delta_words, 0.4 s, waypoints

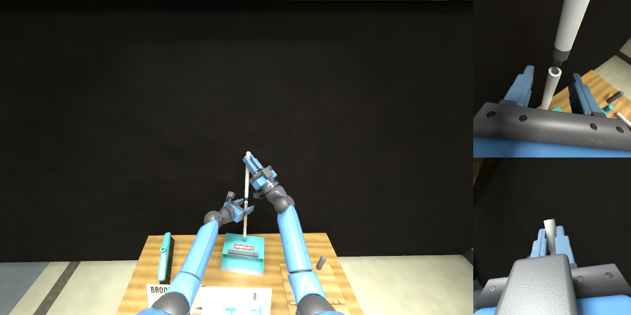R 47 425 611, -58 -47 66, 75 0 66, 14. L 48 707 613, 63 37 68, 73 1 -68, 56. Base. Head 0 34. Camera 1075, 0 57 82, 100 0 0

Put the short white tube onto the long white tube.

R right 0 close 14 L right 0 tipnear 1 close 40 B500500500 E501500
